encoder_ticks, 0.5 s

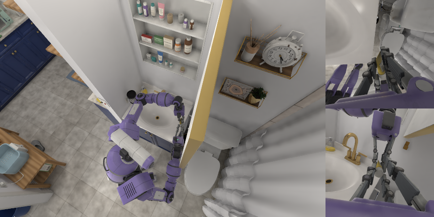R joints 41 26 -39 115 -140 24 -15, 513 180 1043, 46 88 -5, 88 -45 16, 23. L joints 54 69 -20 103 -88 91 104, 545 239 1029, 4 -37 -93, 91 -38 18, 18. Torso joints 485. Camera 291 -248 2448, 8 42 -90, 95 -30 -6
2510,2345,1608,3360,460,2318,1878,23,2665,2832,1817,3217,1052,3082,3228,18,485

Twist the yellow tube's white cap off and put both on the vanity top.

2525,2371,1566,3367,383,2297,1311,12,2666,2832,1818,3219,1052,3081,3230,12,485
